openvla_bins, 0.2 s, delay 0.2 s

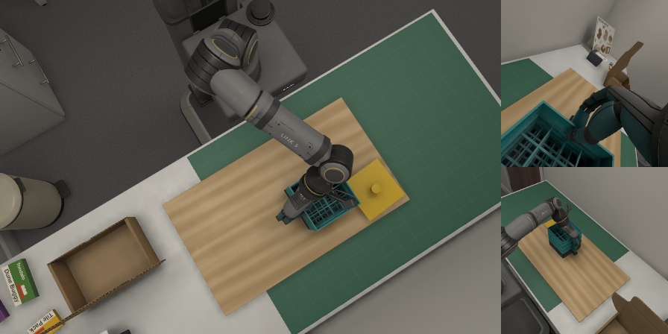R 114 116 893, 12 30 95, -85 53 -6, 37, tips 13 13 105, 17 62 106, 4 62 106. Base. Camera 1045, 0 -14 -99

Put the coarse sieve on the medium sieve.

129 126 116 128 128 126 135 128 126 128 128 129 128 128 131 128 128 128 128
